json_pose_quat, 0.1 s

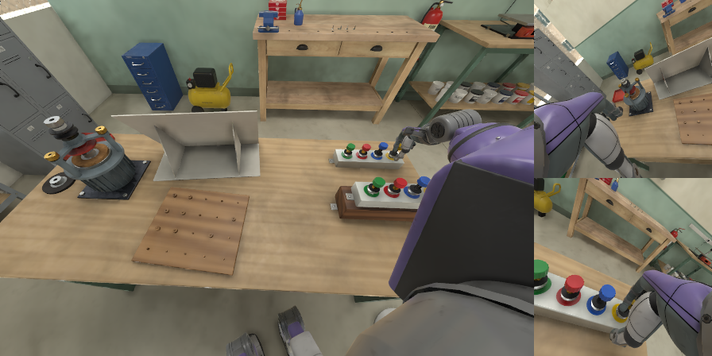R 381 -660 97, 0 -1 -100, 75 -66 1, 20, tips 15 19 124, 16 66 124, 7 44 74, -10 40 66. L 339 383 429, 0 0 -100, -100 0 0, 96, tips 15 12 123, 21 -106 124, 4 -106 125, -12 -107 122. Base. Head -24 53. Camera 146 -30 567, 55 -25 -80, -41 -91 0
{"right": {"position": [0.381, -0.660, 0.097], "rotation": [0.003, 0.911, 0.412, 0.000], "gripper": 0.020, "thumb": [0.015, 0.019, 0.124], "index": [0.016, 0.066, 0.124], "middle": [0.007, 0.044, 0.074], "ring": [-0.010, 0.040, 0.066]}, "left": {"position": [0.339, 0.383, 0.429], "rotation": [0.000, 0.707, -0.707, 0.001], "gripper": 0.096, "thumb": [0.015, 0.012, 0.123], "index": [0.021, -0.106, 0.124], "middle": [0.004, -0.106, 0.125], "ring": [-0.012, -0.107, 0.122]}, "base": [0.000, 0.000, 0.000], "head": [-0.420, 0.926]}

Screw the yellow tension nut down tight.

{"right": {"position": [0.393, -0.671, 0.096], "rotation": [0.002, 0.911, 0.412, -0.001], "gripper": 0.024, "thumb": [0.015, 0.020, 0.124], "index": [0.015, 0.075, 0.125]}, "left": {"position": [0.339, 0.382, 0.429]}, "head": [-0.423, 0.926]}
